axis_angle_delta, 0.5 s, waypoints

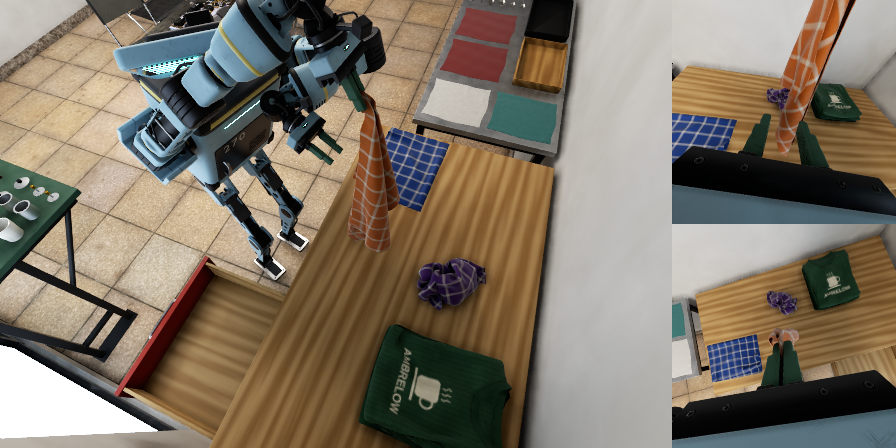R 571 5 1400, 49 6 -87, 19 -98 3, 2. L 453 40 1143, 91 8 -41, 9 -100 0, 37. Base. Camera 885 -434 1852, -35 37 -86, 78 62 -5

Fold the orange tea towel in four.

right position: 0.0 0.0 -0.1; rotation: -0.37 -0.23 -0.90 0.2; gripper: 0.0
left position: -0.5 -0.7 0.0; rotation: 0.09 0.51 0.86 0.3
base: 0.0 0.0 0.0
